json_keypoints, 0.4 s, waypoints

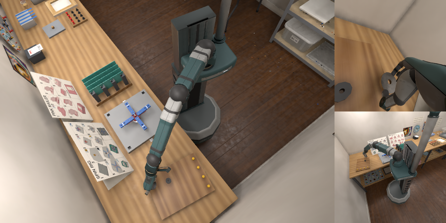R 558 -582 858, 0 0 -100, 64 -77 0, 30, tips 16 16 111, 15 77 112, 6 45 63. Base. Camera 728 -453 2100, -41 10 -90, 40 91 -8
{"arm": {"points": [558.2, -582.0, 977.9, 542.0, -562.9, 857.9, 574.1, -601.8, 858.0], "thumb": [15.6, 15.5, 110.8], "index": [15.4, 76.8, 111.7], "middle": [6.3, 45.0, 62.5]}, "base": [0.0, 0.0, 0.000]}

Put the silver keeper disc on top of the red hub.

{"arm": {"points": [539.9, -579.3, 1032.4, 528.9, -565.6, 912.4, 550.7, -593.0, 912.4], "thumb": [16.3, 23.1, 109.7], "index": [16.0, 69.8, 109.8], "middle": [6.4, 45.0, 62.4]}, "base": [0.0, 0.0, -0.001]}
